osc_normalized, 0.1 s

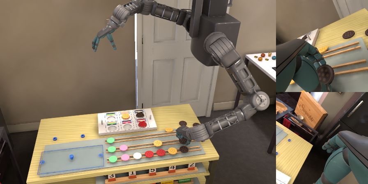R 636 -9 488, 0 0 -100, 100 0 0, 96, tips 15 -12 123, 21 106 124, 4 106 125, -13 107 122. L 241 364 53, 0 -20 -98, -37 91 -19, 46, tips 15 -15 125, 24 -76 126, 7 -76 126, -10 -41 61. Base. Camera 674 1425 1095, -13 -83 -54, -99 16 -1

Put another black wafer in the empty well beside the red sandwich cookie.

[0.000, 0.000, 0.000, 0.000, 0.000, 0.000, -1.00, 0.000, 0.000, 0.000, 0.000, 0.000, 0.000, 0.000, 0.000, 0.000, 0.000, 0.000, 0.000, 0.124, -0.087, 0.002, 0.023, 0.004, 0.017, 0.36, 0.000, 0.000, 0.000, 0.000, 0.000, 0.000, 0.000, 0.000, 0.000, 0.000, 0.000, 0.000, 0.000, 0.000, 0.000]
